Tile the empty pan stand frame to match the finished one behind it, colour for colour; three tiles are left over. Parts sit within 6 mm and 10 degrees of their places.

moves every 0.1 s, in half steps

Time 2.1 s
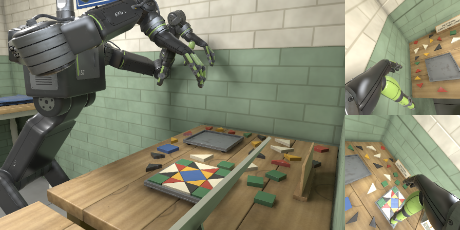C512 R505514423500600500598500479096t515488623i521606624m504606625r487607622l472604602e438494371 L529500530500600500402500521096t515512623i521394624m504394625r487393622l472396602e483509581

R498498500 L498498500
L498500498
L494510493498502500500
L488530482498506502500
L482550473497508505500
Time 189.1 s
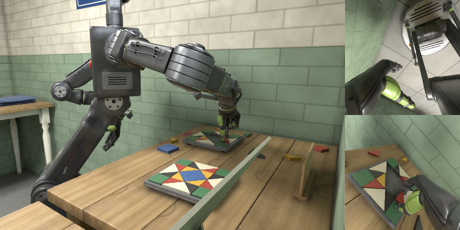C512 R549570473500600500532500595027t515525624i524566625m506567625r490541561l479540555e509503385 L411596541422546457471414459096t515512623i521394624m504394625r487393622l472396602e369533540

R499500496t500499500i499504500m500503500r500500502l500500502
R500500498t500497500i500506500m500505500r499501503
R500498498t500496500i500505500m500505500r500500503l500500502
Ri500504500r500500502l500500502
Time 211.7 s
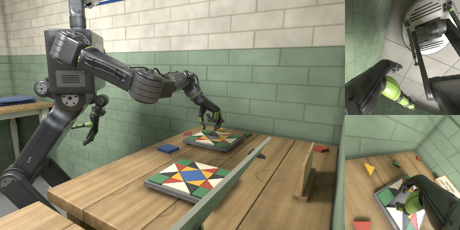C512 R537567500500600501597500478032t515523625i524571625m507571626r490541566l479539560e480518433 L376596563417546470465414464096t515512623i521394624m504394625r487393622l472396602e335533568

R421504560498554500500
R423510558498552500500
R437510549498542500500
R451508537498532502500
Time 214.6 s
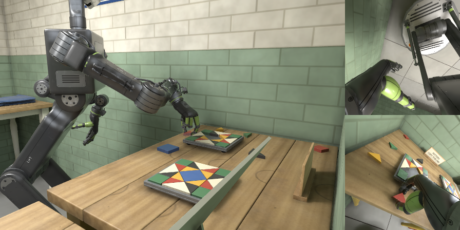C512 R519576514500600500579500439025t515527625i524568625m507567626r490541566l479539560e481529455 L376596563417546470465414464096t515512623i521394624m504394625r487393622l472396602e335533568

Rt500505500i500495500m500494500
Rt500500499i500495500m500499499
Ri500495500
Rt500503499i500499500m500497499
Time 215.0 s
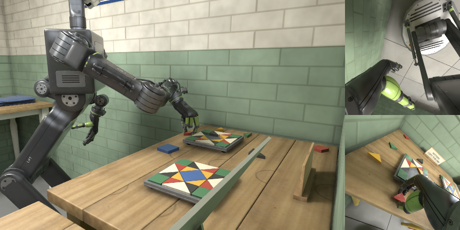C512 R519576514500600500579500439021t515528624i524563626m507565625r490541566l479539560e481529455 L376596563417546470465414464096t515512623i521394624m504394625r487393622l472396602e335533568

Rt500509498i500499499m499495499r500500499l500500499
Rt501512498i499499499m499494499r500500497l501500497
Ri499497499
Rt500509498r500500497
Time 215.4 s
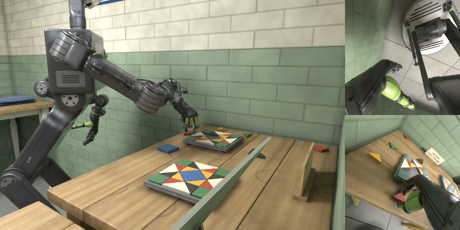C512 R519576514500600500579500439018t516531624i523563625m506564626r490540564l479539557e481529455 L376596563417546470465414464096t515512623i521394624m504394625r487393622l472396602e335533568

R502492500m500494498r500500497l501500497
R502482498
R502474498500498500500i500496499r500500497
R503468497500496500500r500501497l500500498
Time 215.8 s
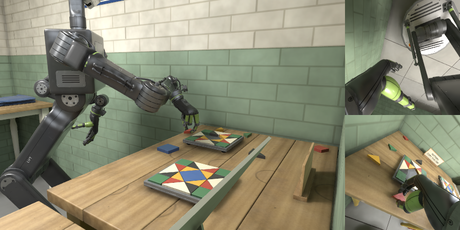C512 R519572514500600500580500439018t516531624i524563625m506564626r490540560l479539555e481528454 L376596563417546470465414464096t515512623i521394624m504394625r487393622l472396602e335533568

R505466495500492500500l500500498
R510468490500486500500t499509498i499496499m500493497r500501497
R522480479500470500500l500501498
R532494470500456500500t500510497r500501498
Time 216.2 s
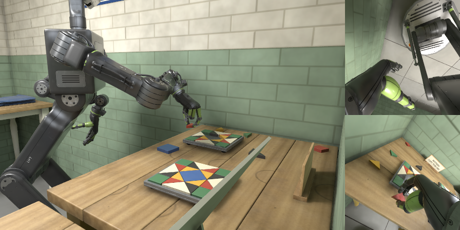C512 R522566512500600500587500451018t515530625i524562625m506563625r490541557l479539552e483524449 L376596563417546470465414464096t515512623i521394624m504394625r487393622l472396602e335533568

R537498465500448500500t500511497e494472426
R539500463500446500500t500512497r499501499l500501499e489470423
R537504463500444500500i499496499m500493497r499501499e481476424
R537506465500446500500l500501500e480480435
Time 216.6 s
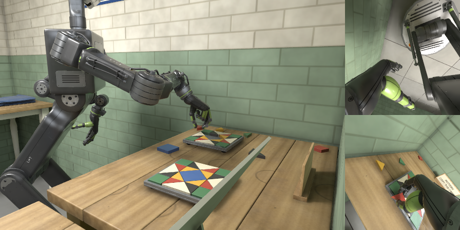C512 R530567504500600500599500489017t515531625i524562625m506563625r490542556l478541551e480519433 L376596563417546470465414464096t515512623i521394624m504394625r487393622l472396602e335533568

R533506472502456500500l500501500e483484450
R524504478502466500500
R514502487500478500500
R507500494500490500500
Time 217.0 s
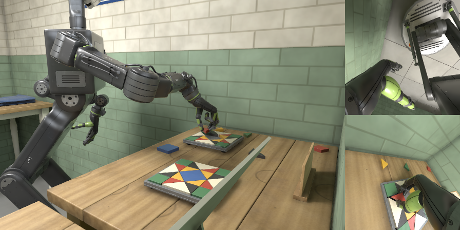C512 R535568499500600500599500516017t515531625i523562625m506563625r490543556l478542551e477516425 L376596563417546470465414464096t515512623i521394624m504394625r487393622l472396602e335533568

R504500499
hold
hold
hold
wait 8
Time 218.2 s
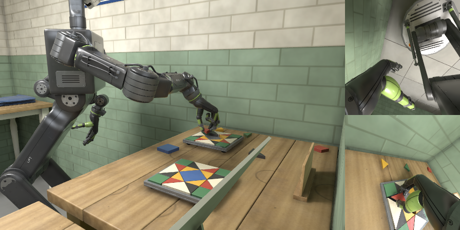C512 R536568499500600500598500517017t515531625i523562625m506563625r490543556l478542551e477516425 L376596563417546470465414464096t515512623i521394624m504394625r487393622l472396602e335533568

R498500502500502500500
R498502502500506500500
R498506500
R500508500500502500500
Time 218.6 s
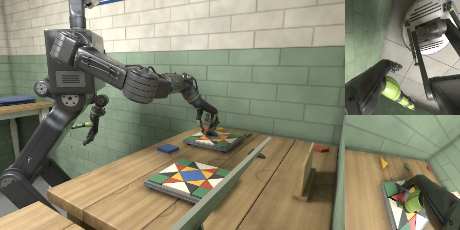C512 R535569499500600500599500515017t515531625i523562625m506563625r490543556l478542551e477516425 L376596563417546470465414464096t515512623i521394624m504394625r487393622l472396602e335533568

R500506500
hold
R499500504
R498500509
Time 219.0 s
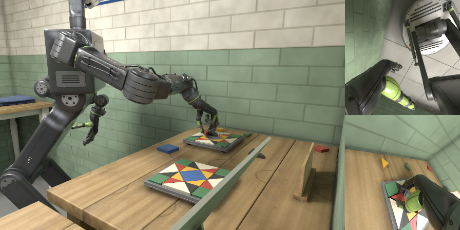C512 R535570499500600500599500514017t515531625i523562625m506563625r490543556l478542551e477517426 L376596563417546470465414464096t515512623i521394624m504394625r487393622l472396602e335533568

R496500509
R496500509t500508498i500497499m500494498
Rt500503499i500499499m500498499
Rt500499500i500501500m500501500
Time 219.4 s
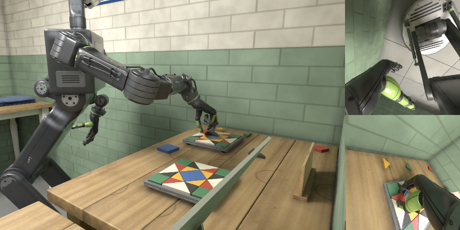C512 R535570501500600500599500514018t515530625i524563625m506564625r490543556l478542551e478517427 L376596563417546470465414464096t515512623i521394624m504394625r487393622l472396602e335533568

Rt500497500i500504500m500503500
Rt500495500i500505500m500505500
Rt500494500i500507500m500506500r500500503l501498504
Ri500504501m500503500r500499504l500499503
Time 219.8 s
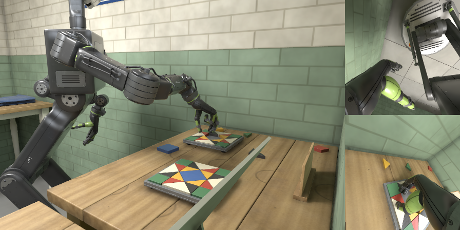C512 R535570501500600500599500514030t515524625i524569625m506570626r490542557l478541553e478517427 L376596563417546470465414464096t515512623i521394624m504394625r487393622l472396602e335533568

Rt500499500r500498507l501498506
Ri500499500r500499504l500499503
Rr500501504l500500503
Rr500500502l500500502
Rr500500502l501499502
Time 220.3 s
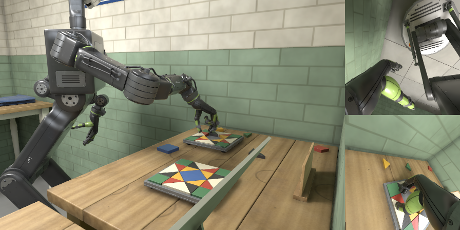C512 R535570501500600500599500514030t515524625i524569625m506570626r490541564l478540558e478517427 L376596563417546470465414464096t515512623i521394624m504394625r487393622l472396602e335533568

Rl501499502
Rr500500501
Rr500499501
R500498502
R500490502r500499501
R500484500
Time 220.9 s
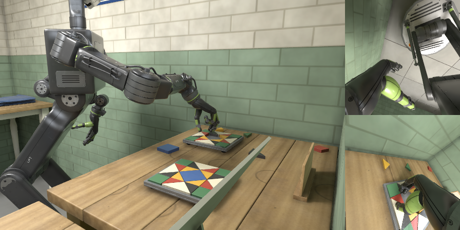C512 R535569501500600500599500514030t515524625i524569625m506570626r490540566l479539559e478517427 L376596563417546470465414464096t515512623i521394624m504394625r487393622l472396602e335533568

R500482500
R500482500
R500488500
hold
